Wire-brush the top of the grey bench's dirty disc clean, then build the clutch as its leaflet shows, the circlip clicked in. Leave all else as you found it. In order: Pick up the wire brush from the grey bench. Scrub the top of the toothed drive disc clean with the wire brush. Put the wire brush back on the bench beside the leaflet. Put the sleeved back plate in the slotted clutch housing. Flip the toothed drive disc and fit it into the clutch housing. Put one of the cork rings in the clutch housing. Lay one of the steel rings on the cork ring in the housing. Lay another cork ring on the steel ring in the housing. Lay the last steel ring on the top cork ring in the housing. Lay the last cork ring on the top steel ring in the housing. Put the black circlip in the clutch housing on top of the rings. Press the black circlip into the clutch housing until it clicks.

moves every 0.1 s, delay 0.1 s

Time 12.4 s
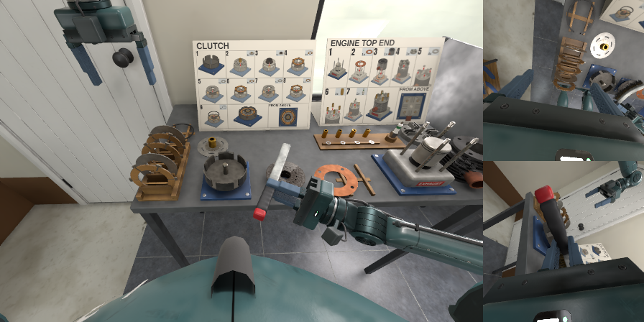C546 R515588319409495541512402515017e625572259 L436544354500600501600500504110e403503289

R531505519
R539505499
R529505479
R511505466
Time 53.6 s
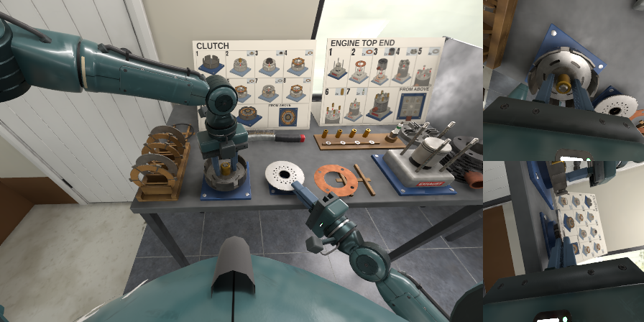C546 R536599326447500585499400499003e600600213 L490598336500600500593500537036e428515306

R500484500500500501500 L500483500
R499474501498500505500e472513493 L500469500
R498468502494499512500e464517497 L501458500
R497472503486497523500e466516504 L504451502
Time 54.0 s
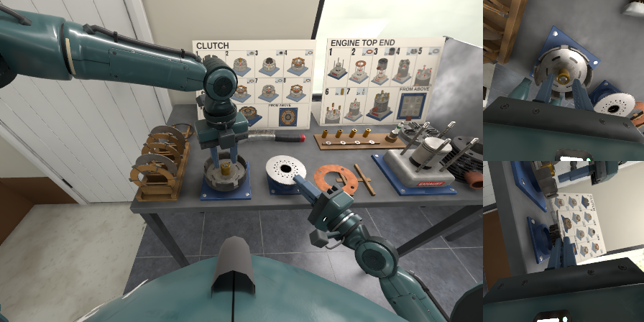C546 R536590327447501584507400505003e588606210 L490585336500600500593500537036e427510303

R496480504479496533500e470514510 L509451504500500500539
R496482505475495538500e472514514 L520456506
R495483505474495540500e473512516 L530462509
R494485506473495539500e474511519 L538469512
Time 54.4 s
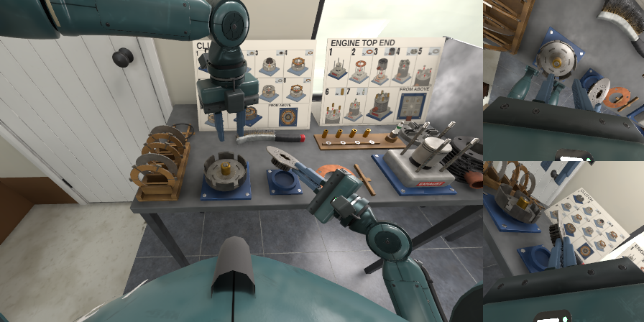C546 R535583328441501581548420537003e578610214 L497567339500600500593500537036e431504301

R493487506472495538500e474509521 L540476513
R492489507471495538500e476508522 L533484511
R491491507469495537500e477506523 L524489508
R490492507469494536500e477504523 L514494505
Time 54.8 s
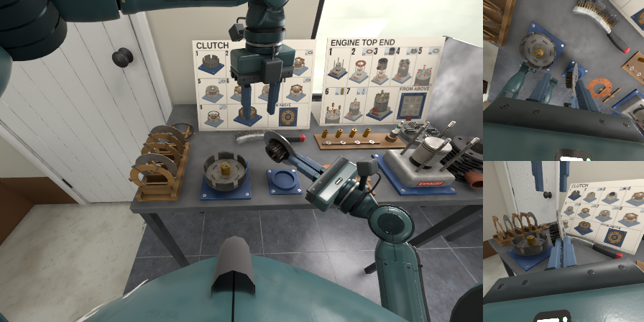C546 R532578331435501576574481564003e566614223 L512557344500600500593500537053e448503302

R490492507469494536500e477502522 L506497503
R490493507468495535500e479501521 L501499501
R491494507466495534500e493501518 L500500500
R492496506465495534500e498500516
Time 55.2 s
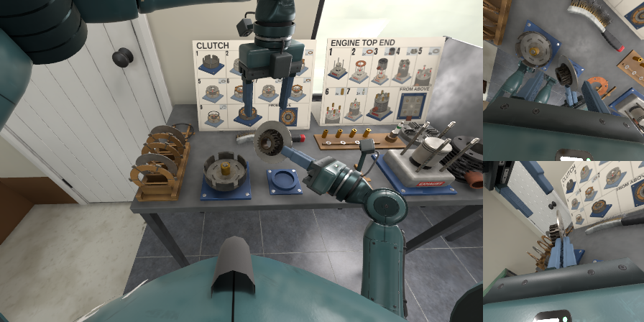C546 R528575334428500570560551561003e557616232 L515556345500600500593500537075e454503302

R492497506465495533500e504500514
R492496506467495531500e501500514
R493497505469495528500e493499513
R495498504476497522500e500499508
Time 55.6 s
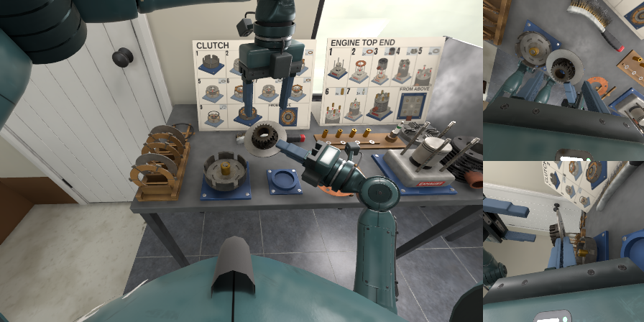C546 R524574337423500564521595525003e557616239 L515556345500600500593500537075e453503302

R496498503483498515500e507499504
R498499501491499509500
R500499501497500504500
R500500500499500501500
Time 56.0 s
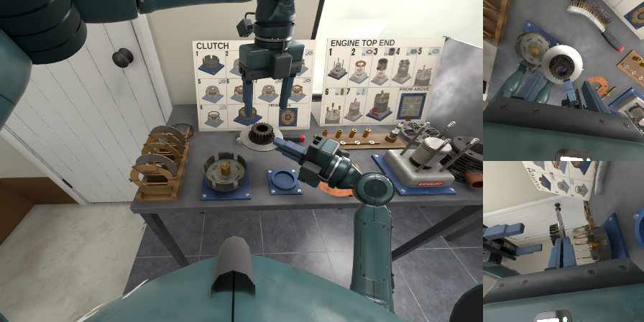C546 R523574338422499562501600503003e558616242 L515556345500600500593500537075e453503302

R500499500
hold
hold
R500499500500500501500 L499506500
L498513500500500501500
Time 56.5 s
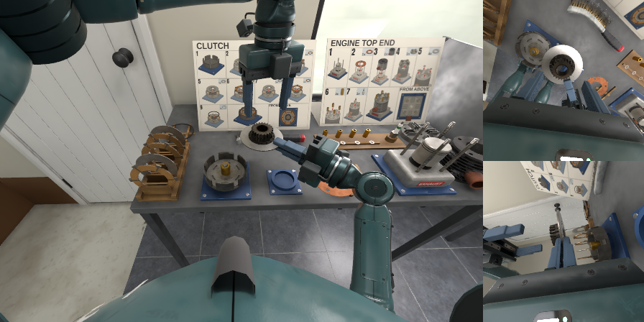C546 R523574338422500562501600502003e558616242 L515556345500600500593500537075e453503302

L497520500501500501500
L498523500
L499522499
L500520500
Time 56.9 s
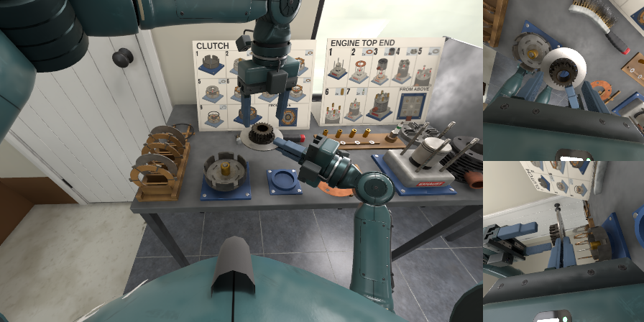C546 R523574338422500562501600501003e558616242 L514565345499600501593500537075e451507304

L500517500e500504502
L499513500
L500507499
hold
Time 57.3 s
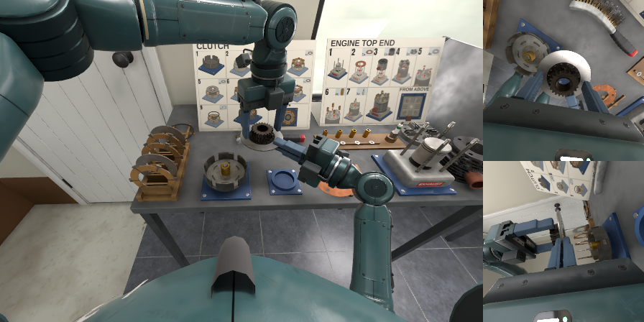C546 R523574338422500562501600501003e558616242 L513572345499600501593500537075e451509305

hold
L500499500500500500460
L500500500500500500460
L500500500500500500460
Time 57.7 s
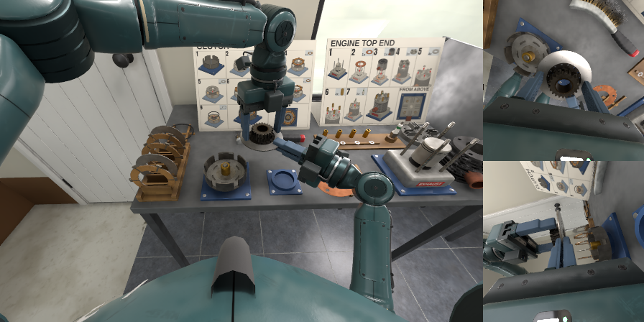C546 R523574338422500562501600501003e558616242 L513572345499600501593500537066e451509305

L500500500500500500460
L500500500500500500460
L500500500500500500490
R501500500500500500513 L500500500500500500490
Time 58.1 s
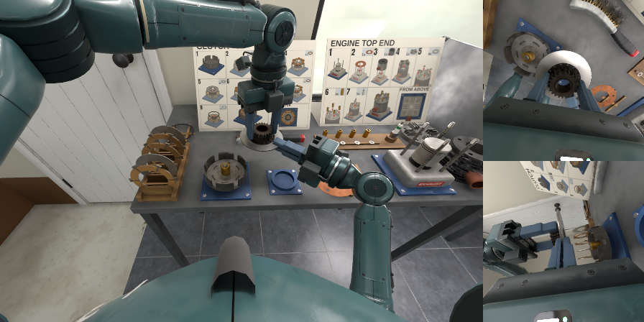C546 R523574338421500562501600501003e558616242 L514572345499600501593500537053e451509305

L500500500500500500490
R500500499 L500499500
hold
R500500499
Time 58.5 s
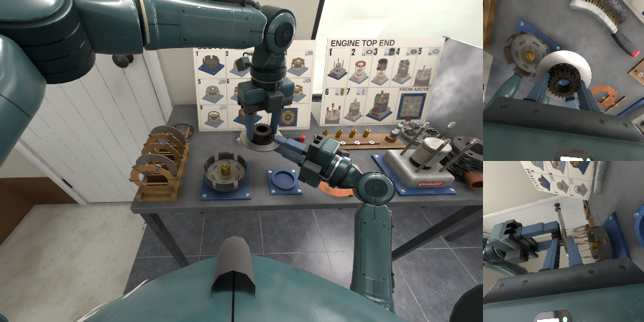C546 R523574338421500562501600501016e558616242 L513573345499600501593500537053e451509305

R505501496
R512501491 L499499499
R522500484 L492499497
R529500478 L484499495
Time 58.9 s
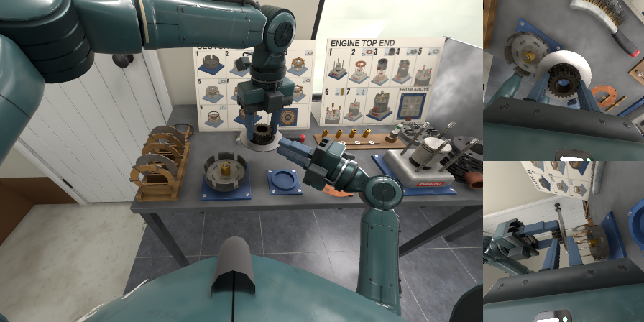C546 R528574334421500562501600501016e561616238 L512573344499600501593500537053e449509305

R531501475 L473502492
R530500476e511499478 L466508488
R523500482e507499484 L465516488499500500500
R516500488e505499489 L469523490
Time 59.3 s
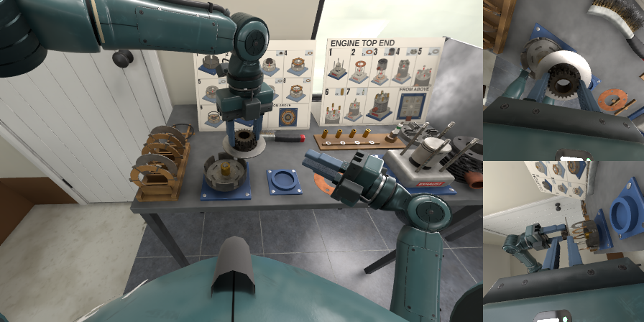C546 R540574325421500562501600501016e566616231 L501575340500600501593500537053e439507304

R508500494e503500494 L476523491
Re501501498 L481519493
L488511496
L494504498
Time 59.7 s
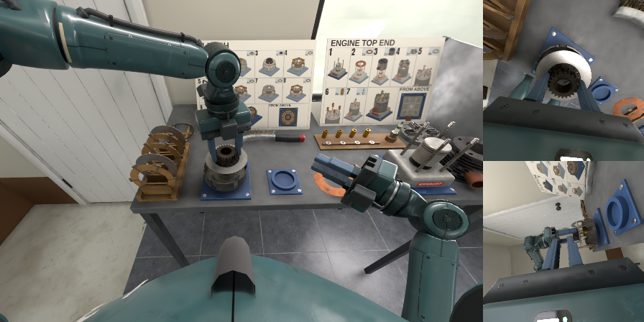C546 R542574322421500562501600501016e568615228 L490585337499600500593500537053e428510303

L499500499
hold
hold
L500499500
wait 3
L500498500
hold
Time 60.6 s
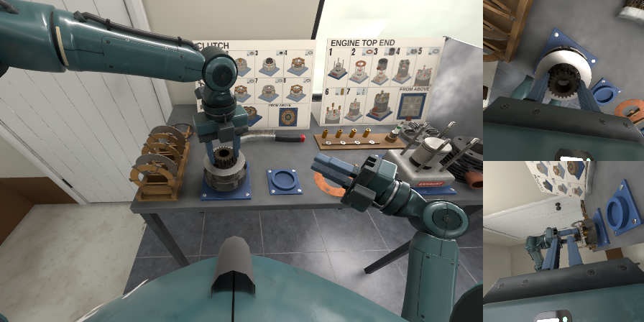C546 R542574323421500562501600501016e568615228 L490585337499600500593501537053e427510303

hold
hold
L500503499500500499500e500498499
L501508499
L501510499501500499500
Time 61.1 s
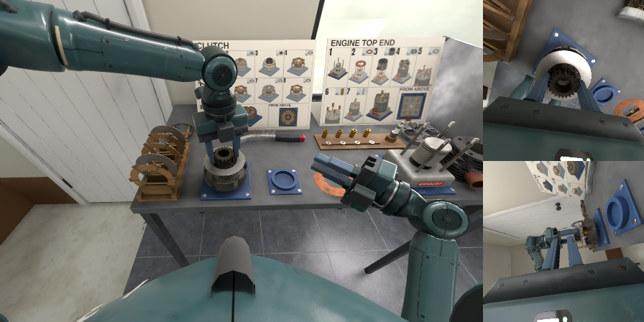C546 R542574323421500562501600501016e568615228 L490586337500600500593500537053e427510303

L501511499
L500510500
L500510500
L500510500
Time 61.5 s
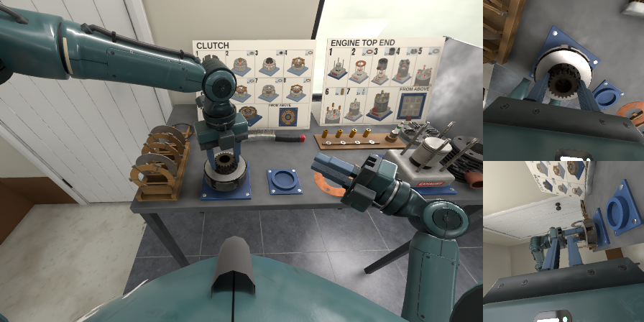C546 R542574323421500562501600501016e568615228 L490591336501600501593499537053e427512304

L500510500
L500509500
L500507500
hold
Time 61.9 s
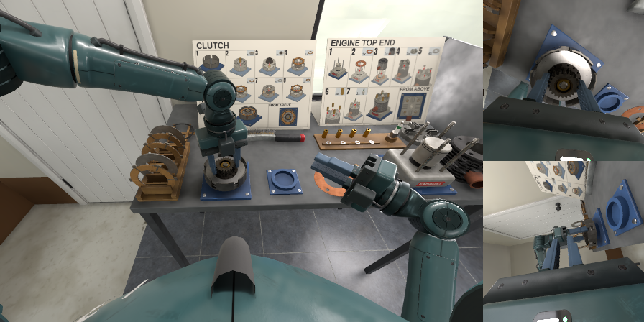C546 R542574323421500562501600501016e568615228 L490596336501600501593499537053e427515305

hold
L500499500500500500512
hold
hold
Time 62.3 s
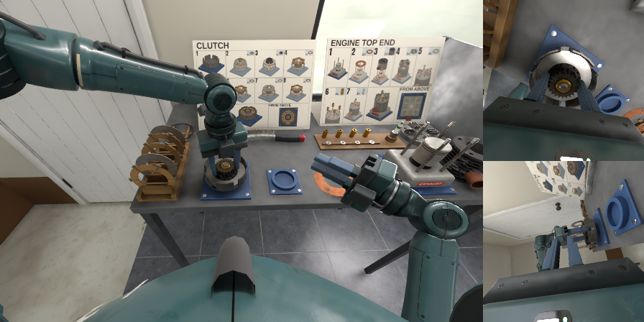C546 R542574323421500562501600501016e568615228 L490596336501600501593499537056e427515305

hold
L500499500
L500493500
L500485500
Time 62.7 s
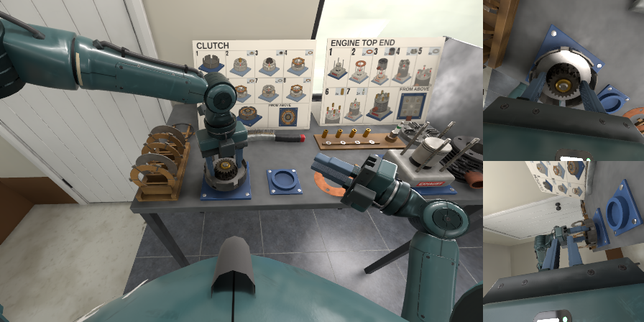C546 R542574323421500562501600501016e568615228 L490596336501600501593499537065e427515305

L498474499500502500500e496486494
L495466499500506500500e493483492
L489470497500515500500e487488491
L483481496500524500500e482495492
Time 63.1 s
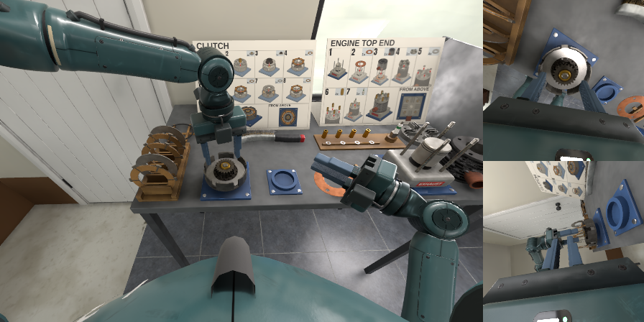C546 R542574323421500562501600501016e567615228 L488583336501600501597499526065e423508302

L480488495500529500500
L479492494500531500460
L479494494500531501460
L479494494500531501460
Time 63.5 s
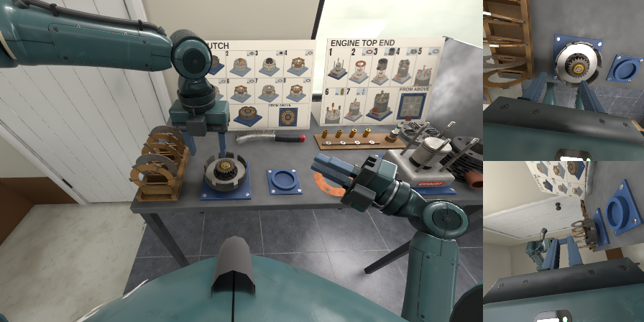C546 R542574323421500561501600501016e568615228 L480579334501600501599499486059e416509299

L479494494499531500466e480502490
L478494494500531500500e480501489
L478494494500531501500e481503490
L479493494500532500500e482504490
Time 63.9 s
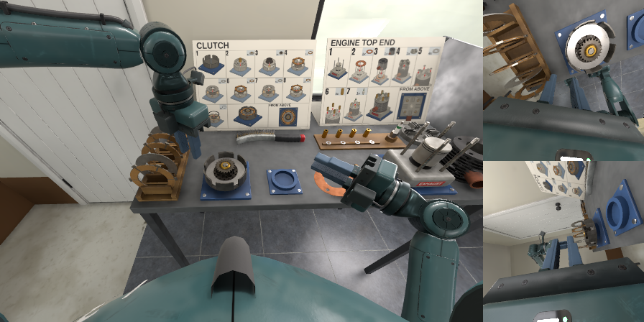C546 R542574323421500561501600501016e568615228 L470576331501600500581500442023e407510295

L479494494500532500500e482504489
L479494494500531500500
L479493494500531501500
L479494494500531501500
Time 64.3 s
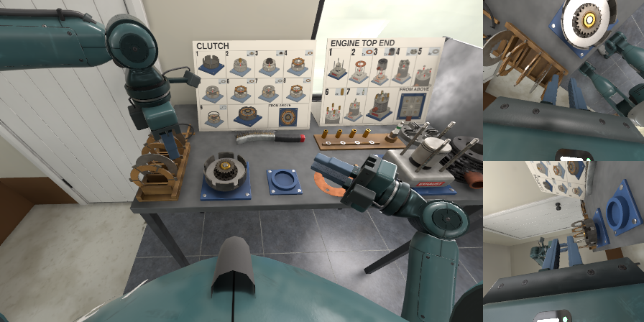C546 R542574323421500561501600501016e568615228 L460573328500600500540500408020e396513288

L476496495500530500500
L473500495500527500500e482506484
L475504496500516500500
L479508498500506500500
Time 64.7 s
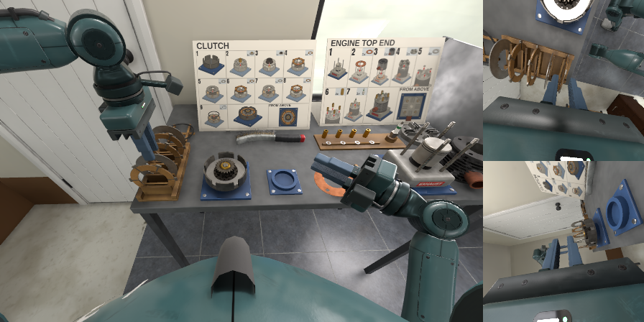C546 R542574323421500561501600501016e568615228 L449572325500600500504500400020e388516282

L486507500
L493504500
hold
hold
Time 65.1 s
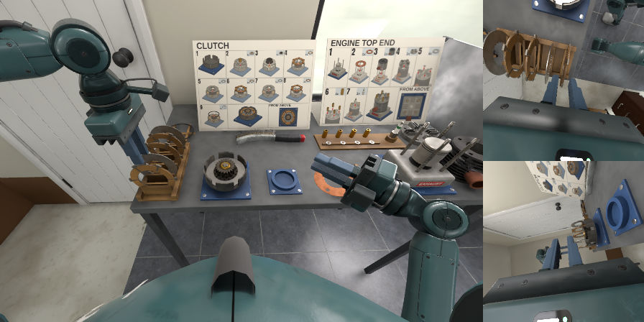C546 R542574323421500562501600501016e568615228 L445575325500600500503500400020e386518280

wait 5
L501504500
L502509499
L502514498
L502516499
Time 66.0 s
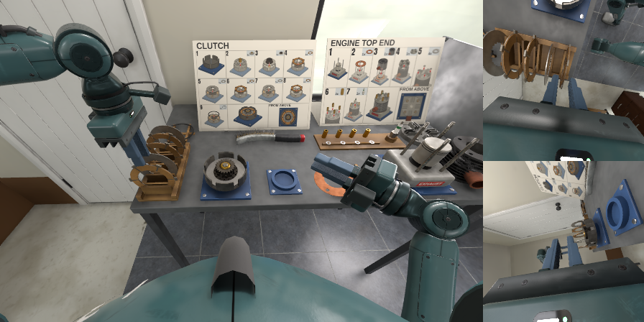C546 R542574323421500562501600501016e568615228 L445576325500600500503500400020e386518280

L501514499
L500510500500500500480
L500506500
hold
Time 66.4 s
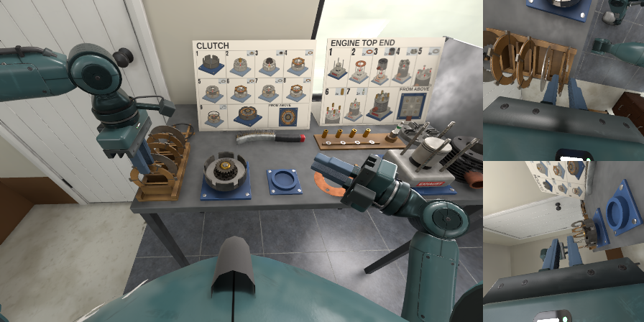C546 R542574323421500562501600501016e568615228 L446582325500600500503500400016e386521281

hold
L500499500
L500492500
L501483500
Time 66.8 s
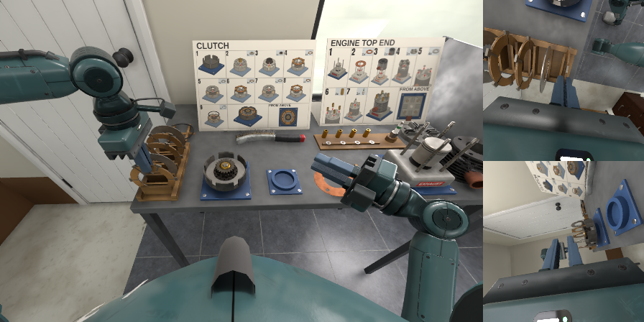C546 R542574323421500562501600501016e568615228 L446582325500600500503500400003e386521281

L504470500e504486499
L510461501501500500500e509480502
L526465502502500501500e517479510
L541475502504500501500e526481518
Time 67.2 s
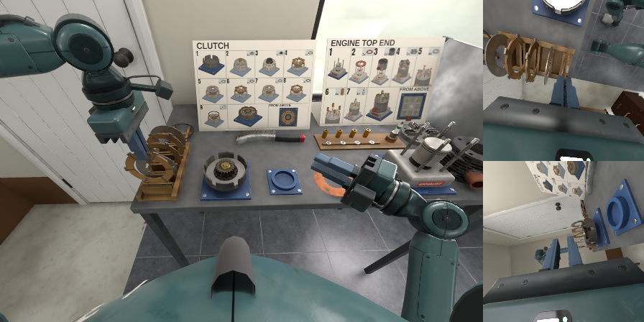C546 R542574323421500562501600501016e568615228 L448571325500600501503501400003e387516281

L548483503507500500500e530482519
L549487503511500500500e530482517
L544494503518500500500e526483512
L538499505525500500500e522484507
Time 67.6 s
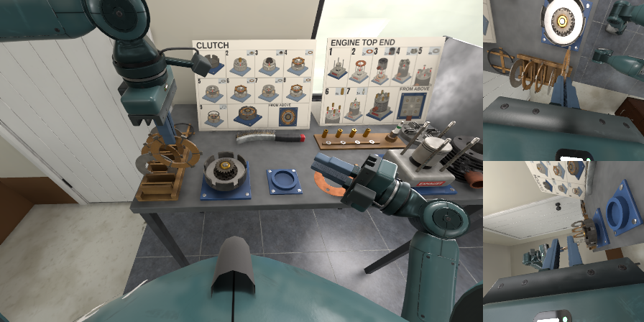C546 R542574323421500562501600501016e568615228 L467562326499599511503511401003e400507289

R500500500 L528502505528500500500e518486503
L520505504528501500500e517489503
L516507504528501500500e519490505
L514507503529500501500
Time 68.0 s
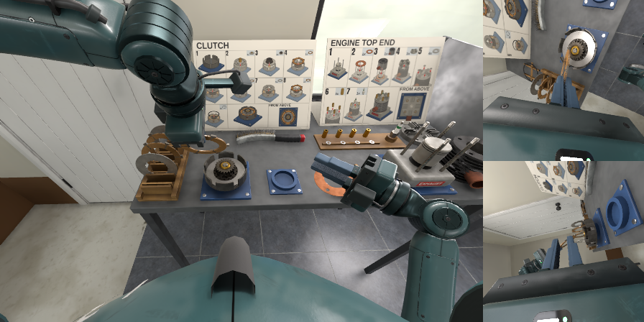C546 R542574323421500562501600501016e568615228 L482563329498584554502554416003e411500292

L513512501529499501500
L513518500529500500500
L512527497527500500500
L511533494525500500500
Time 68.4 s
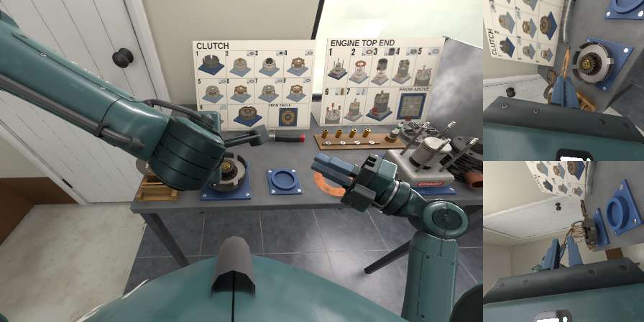C546 R542574323421500562501600501016e568615228 L487570329497553585501585447003e432503301

L509529494520500500500
L507521495514500499500
L504513497508500499500
L501506499504500500500
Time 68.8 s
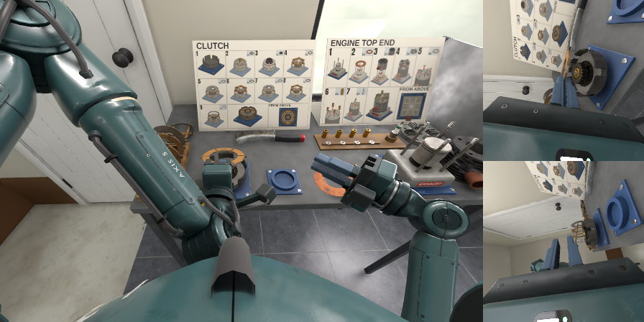C546 R542574323421500562501600501016e568615228 L490581327497529596501596471003e448514307

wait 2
L500500500
hold
L500501500
L500505501
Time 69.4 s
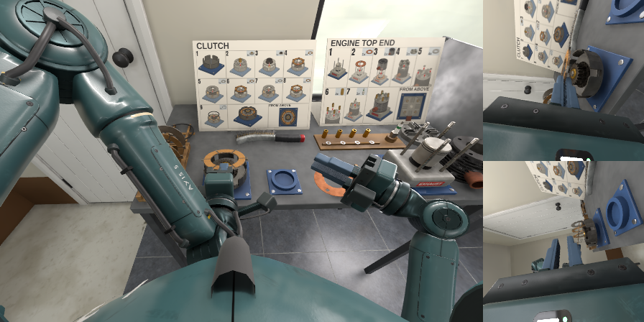C546 R542574323421500562501600501016e568615228 L491582326497526597501597474003e451517307

L500509501501500500500
L500510501
L500509501
L500509500
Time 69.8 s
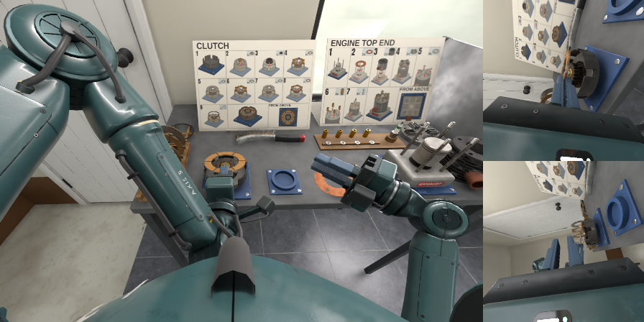C546 R542574323421500562501600501016e568615228 L491586327497525597501597475003e452520308

L500508500
L500508500e505503500
L500506499
hold
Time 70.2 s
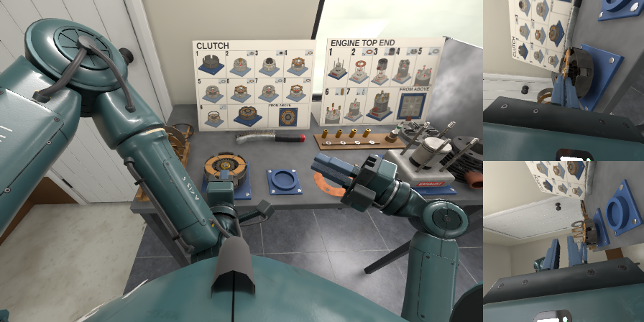C546 R542574323421500562501600501016e568615228 L491589327497525597501597475003e454522308

hold
hold
L500501499500500500510
L500501499500500500506
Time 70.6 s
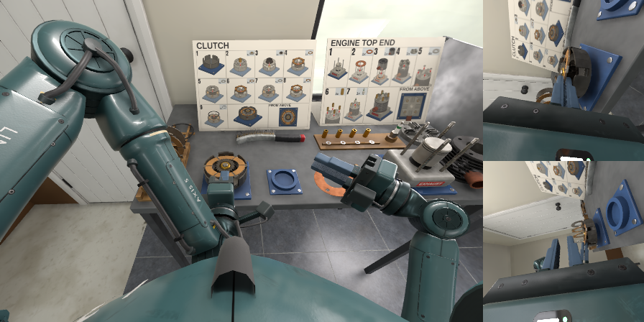C546 R542574323421500562501600501016e568615228 L491590327497525597501597475003e454522309

L500500500
hold
L500500500
L500499496
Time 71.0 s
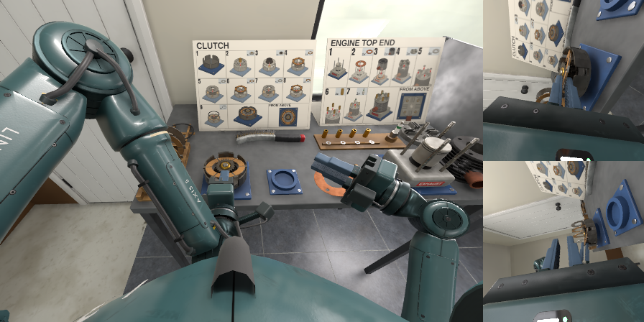C546 R542574323421500562501600501016e568615228 L491590327497525597501597475007e454523309

L500498492
L501496489499501500500
L500495488497501500500
L497492490489500500500
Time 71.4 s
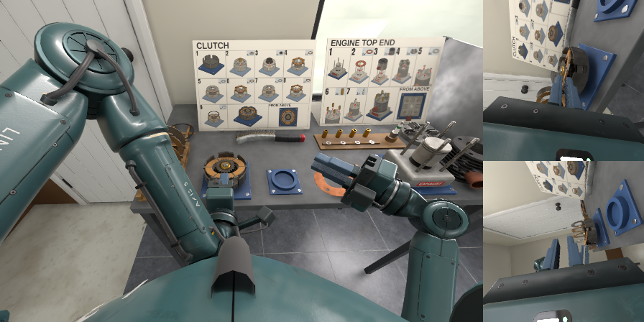C546 R542574323421500562501600501016e568615228 L491589323498526597501597474007e455523309

L493487493480499500500
L482481503476499500500
L471476513475500500500
L464475517474500500500e410463461
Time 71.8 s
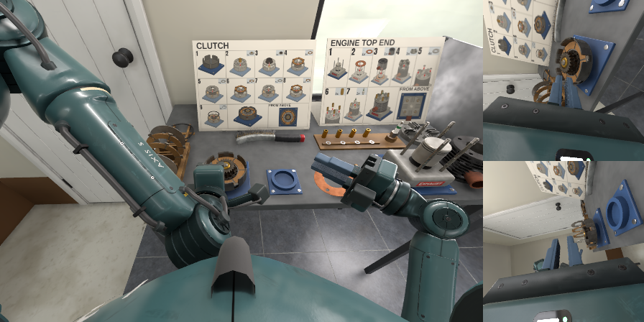C546 R542574323421500561501600501016e568615228 L485582322496554584501584446007e438513306

L461477515472500499513
L460481512471500499500
L460487509471500499500
L459492506470500499500
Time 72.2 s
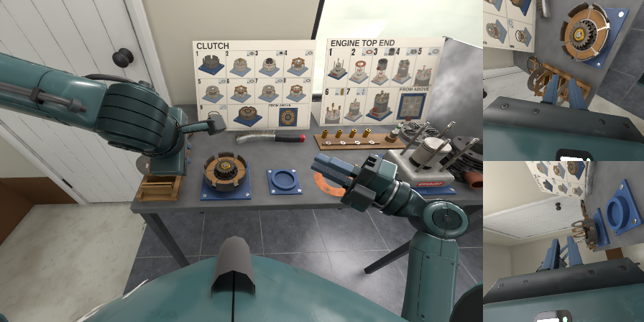C546 R542574323421500561501600501016e568615228 L468573328498584555502555416020e402502288

L459495503470500499500
L459497502470501499500
L462499504472501499500
L475506509481500500500
